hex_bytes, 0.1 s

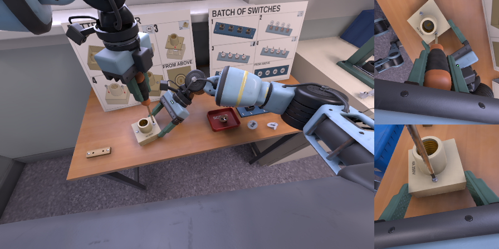R -114 399 258, -71 57 -41, -50 1 87, 86. L -119 239 257, 0 100 -1, 35 1 94, 29. Camera 426, 0 84 54, 100 0 0

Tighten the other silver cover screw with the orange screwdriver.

8008008008008008004DA8008008358007FF82DFD3
